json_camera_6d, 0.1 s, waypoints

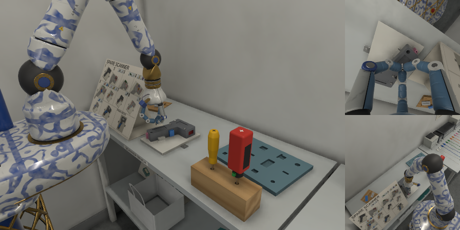R -64 30 949, 5 90 43, -62 -30 72, 5, tips 0 -11 132, 10 5 132, -8 4 132. Base. Camera 1303, -5 -91 -42
{"arm": {"position": [-0.064, 0.030, 0.949], "rotation": [-0.780, 0.301, -0.549, -0.624, -0.304, 0.719], "gripper": 0.005, "thumb": [0.000, -0.011, 0.132], "index": [0.010, 0.005, 0.132], "middle": [-0.008, 0.004, 0.132]}, "base": [0.000, 0.000, 0.000]}

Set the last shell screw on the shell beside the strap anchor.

{"arm": {"position": [-0.084, 0.057, 0.943], "rotation": [-0.801, 0.283, -0.527, -0.597, -0.316, 0.738], "gripper": 0.001, "thumb": [0.000, -0.007, 0.129], "index": [0.006, 0.003, 0.129], "middle": [-0.005, 0.002, 0.130]}, "base": [0.000, 0.001, 0.000]}
